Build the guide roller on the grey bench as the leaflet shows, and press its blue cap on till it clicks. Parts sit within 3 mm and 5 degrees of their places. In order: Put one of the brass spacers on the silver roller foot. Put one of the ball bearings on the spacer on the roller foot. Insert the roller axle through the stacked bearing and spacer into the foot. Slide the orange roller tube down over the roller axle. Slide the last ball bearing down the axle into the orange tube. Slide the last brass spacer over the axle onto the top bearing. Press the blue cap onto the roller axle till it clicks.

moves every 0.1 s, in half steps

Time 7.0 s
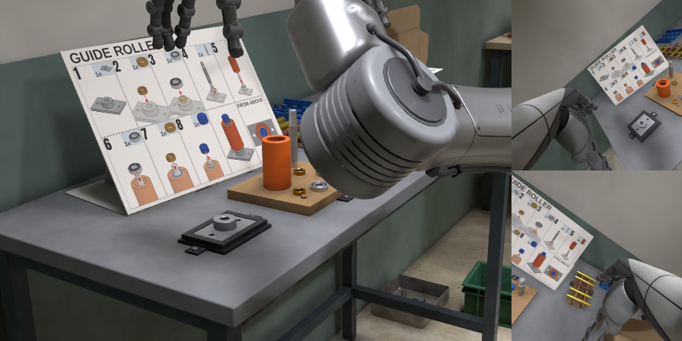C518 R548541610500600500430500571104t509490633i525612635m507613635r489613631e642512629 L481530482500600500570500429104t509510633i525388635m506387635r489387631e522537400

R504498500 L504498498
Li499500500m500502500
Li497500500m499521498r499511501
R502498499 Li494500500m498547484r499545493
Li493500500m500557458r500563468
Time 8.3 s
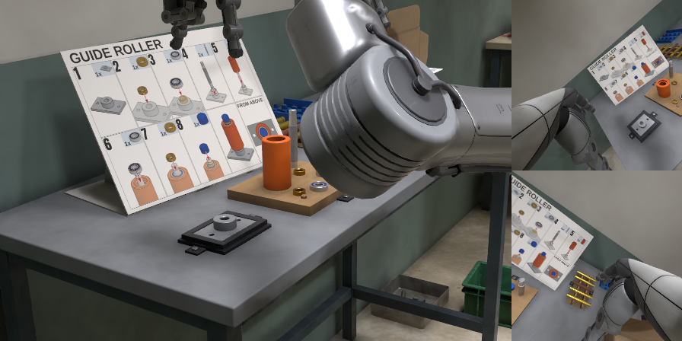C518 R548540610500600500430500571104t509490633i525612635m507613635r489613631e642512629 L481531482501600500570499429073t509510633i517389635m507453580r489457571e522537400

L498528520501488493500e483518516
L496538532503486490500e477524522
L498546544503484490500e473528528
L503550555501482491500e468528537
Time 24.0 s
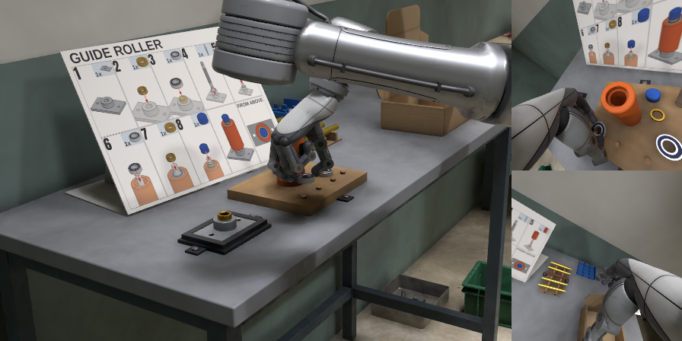C518 R572528626500600500444500583104t509490633i525612635m507613635r489613631e663508633 L515597542518598505595481525013t516470622i518429623m507453571r489455563e499527463

L422470426499526498500
L421468429501526497500
L421470429502526499500i501505499m500499498r500499499
L423470428500526500500
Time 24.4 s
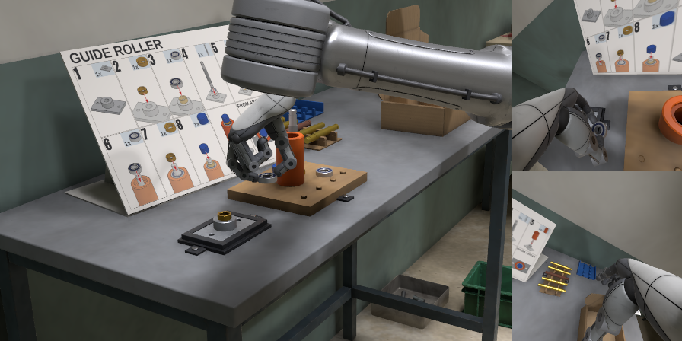C518 R572528626500600500444500583104t509490633i525612635m507613635r489613631e663508633 L498591527520598501598479506013t516470622i518429623m507452568r489454560e503525438

L426472431500524500500
L434478438500522500500
L451494455500516500500
L478514477500508500500
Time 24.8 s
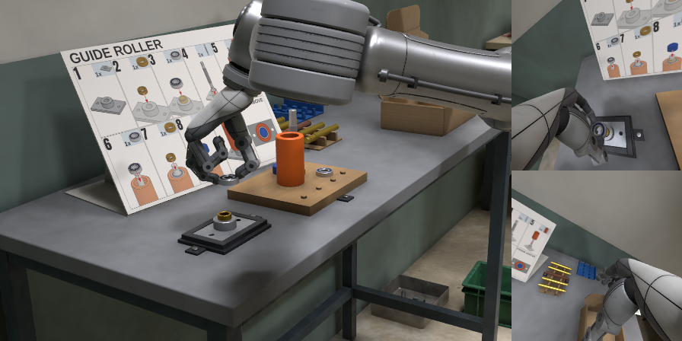C518 R572528626500600500444500583104t509490633i525612635m507613635r489613631e663508633 L484587514521598498597479491013t516470622i518429623m507452567r489453560e510524423

L495522493
L502514499
hold
L504498498501500502500
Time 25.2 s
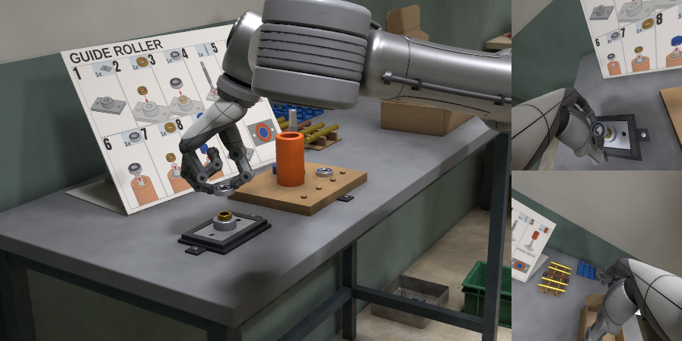C518 R572528626500600500444500583104t509490633i525612635m507613635r489613631e663508633 L483591513521598498597479490013t516470622i518429623m507452567r489453560e510525422

hold
L503498501
hold
L501506502
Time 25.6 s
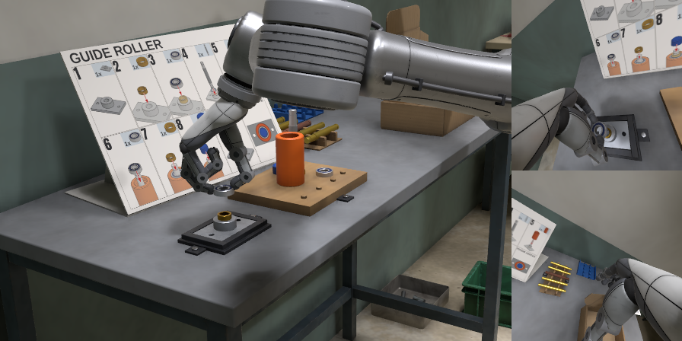C518 R572528626500600500444500583104t509490633i525612635m507613635r489613631e663508633 L483591513521598498597479490013t516470622i518429623m507452567r489453560e510525422

L499522498
L499532498
L500530500e495504509
L502522499
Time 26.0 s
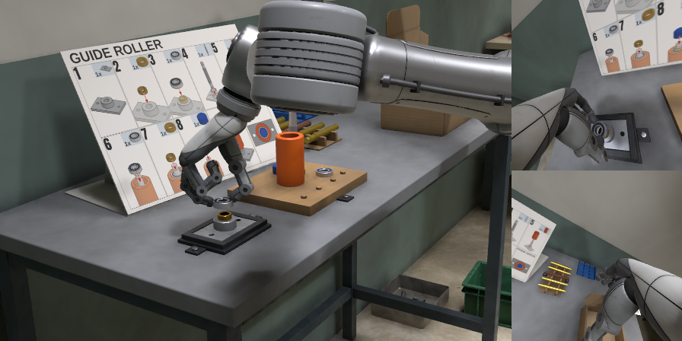C518 R572528626500600500444500583104t509490633i525612635m507613635r489613631e663508633 L482597513521598498597479490013t516470622i518429623m507452567r489453560e509527423

L502514499
L504508498
hold
hold
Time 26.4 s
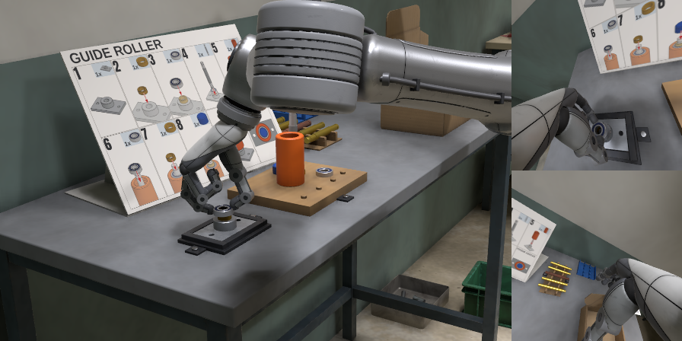C518 R572528626500600500444500583104t509490633i525612635m507613635r489613631e663508633 L482599513521598498597479490013t516470622i518429623m507452567r489453560e509527423

L502498499
hold
Lt500497499i500503499
Lt500499500i500500501
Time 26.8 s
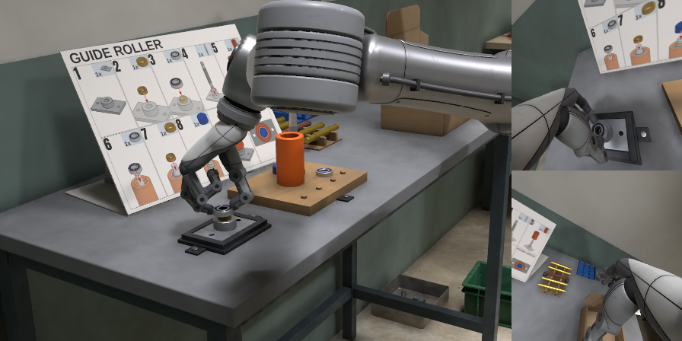C518 R572528626500600500444500583104t509490633i525612635m507613635r489613631e663508633 L482599513521598498597479490014t516470622i518429623m507452567r489453560e509527423

L502496499t500501500i500499500
L503494501
L503490501t500501500i500499500
L504480500t500502500i500498500
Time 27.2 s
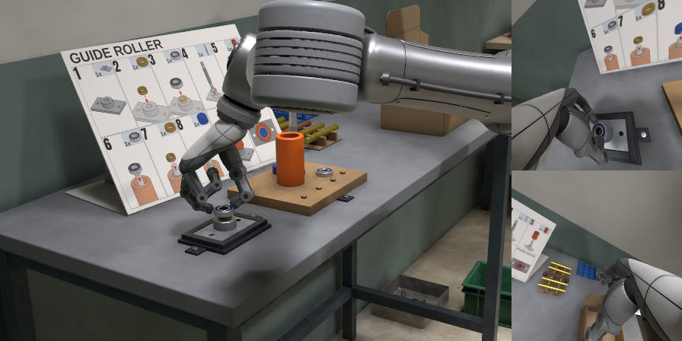C518 R572528626500600500444500583104t509490633i525612635m507613635r489613631e663508633 L482599513521598498597479490015t516471622i518428623m507452567r489453560e509527423

L504470498t499505500i499495500m500501506r500502505
L504464498t499507500i499494500
L502468499t499505500m500500506r500501507
L503482501m500500507r500501506
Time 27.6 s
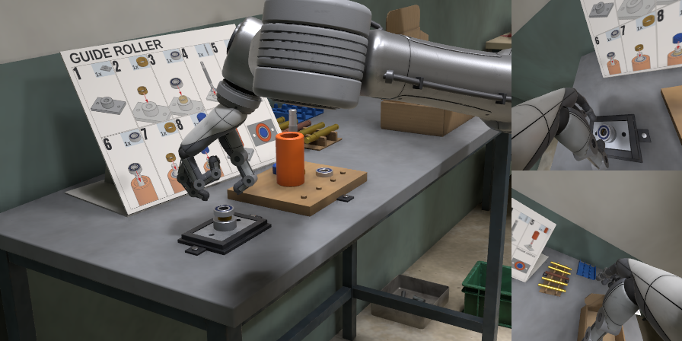C518 R572528626500600500444500583104t509490633i525612635m507613635r489613631e663508633 L482592513521598498597479490024t515477622i517422624m507453573r489455566e510525422

Lr500501505
Lm500500504r500501503
L502498499
Lt500501501i500498502m500500502
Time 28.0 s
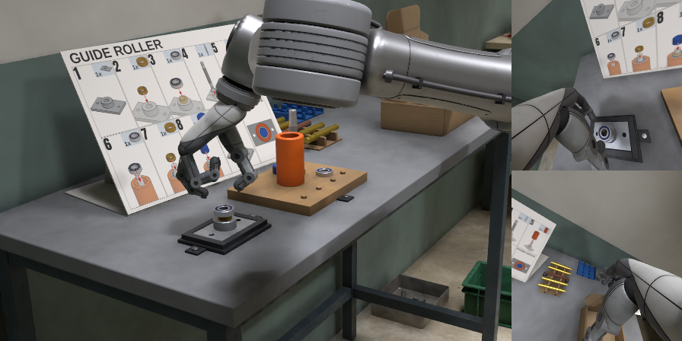C518 R572528626500600500444500583104t509490633i525612635m507613635r489613631e663508633 L482592513521598498597479490025t515478622i517421624m507453579r489457571e510525422

Lt499506506i500491508m499499513
Lt496517511i503479512m498491534
Lt495526509i507473508m499460549
Lt496523504i507482503m500444540
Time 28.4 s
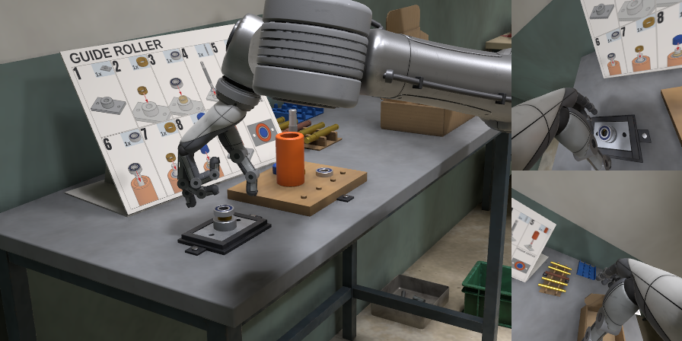C518 R572528626500600500444500583104t509490633i525612635m507613635r489613631e663508633 L482592513521598498597479490073t510500634i522393636m505428627r489457571e510525422

Li505492500m502450518
Lt499507499i503496499m501471502
Lm501488499
hold
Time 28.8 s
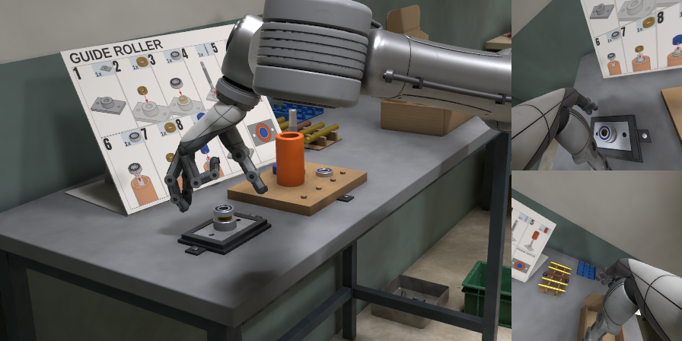C518 R572528626500600500444500583104t509490633i525612635m507613635r489613631e663508633 L482592513521598498597479490104t509510633i526389635m507388635r489457571e510525422

L502492499t501496501i500502500m500505500
L502482499t501492501i500506500m500509500
L507474508500502500500t502490501i500508500m500511500
L514474523501504502500t502490500i500507499m500511500
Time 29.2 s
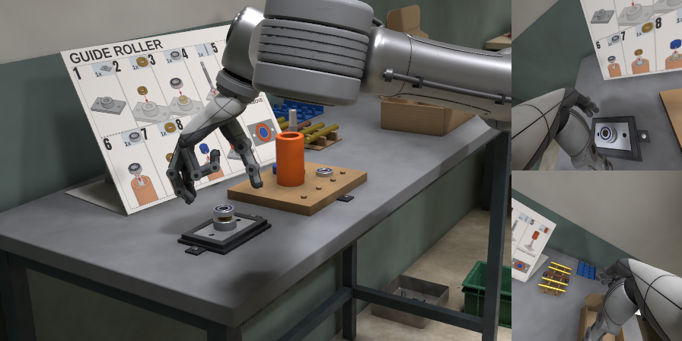C518 R572528626500600500444500583104t509490633i525612635m507613635r489613631e663508633 L483588514521598498597479489086t510500634i526398636m507398635r489457571e510524422

L524474544500510506500t502491500i500507499m500511500
L537472569501514508500t502491500i500508500m500511500
L544468588504518509500t502491500i500509500m500511500
L547468593504518509500t502490500i500510500m500510500
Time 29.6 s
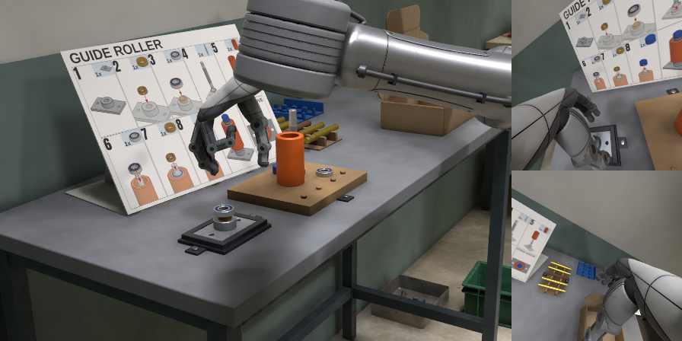C518 R572528626500600500444500583104t509490633i525612635m507613635r489613631e663508633 L490583529515599498597485479062t512489634i525408636m507413636r489457571e506524432

L549468592504518509500t502491500i500511500m500510500e476492583
L548468591504520509500t502491500i500511500m500511500e480488584
L548466591504520509500t502491500i500511500m500505500
L549468592504518509500t502491500i500505500m500505500
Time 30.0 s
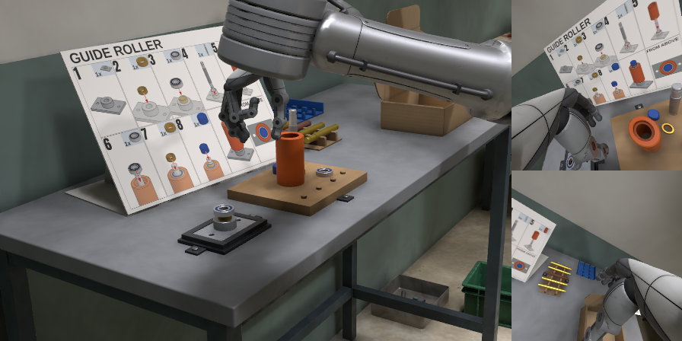C518 R572528626500600500444500583104t509490633i525612635m507613635r489613631e663508633 L499576548508600498594492466038t514477634i525422636m507423636r489457571e502522449

L549468592504518509500t500497500i500505500m500503500
L547468593506520510500t501497500i500504500
L548468591506520510500m500502499e502488585
L547470589504518509500t501492499i500504499m500504499r500499498
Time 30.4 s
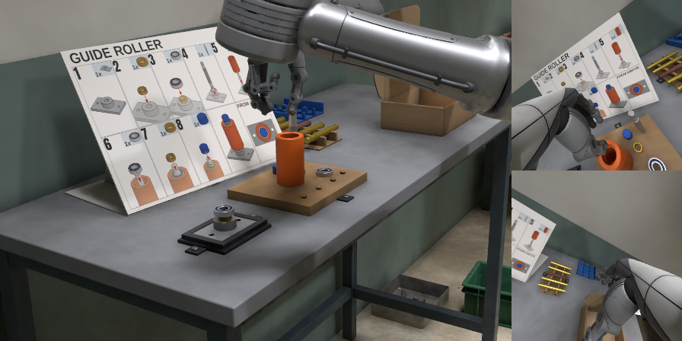C518 R572528626500600500444500583104t509490633i525612635m507613635r489613631e663508633 L508570568501600500588500453030t515473634i525427636m507427635r489457571e501520467

L545472583504518509500t500499500i500501500m500501500r500500501
L539480575504518509500i500499500m500499500r500500501
L529494555505512507500
L516512528503506503500t500501500m500499500
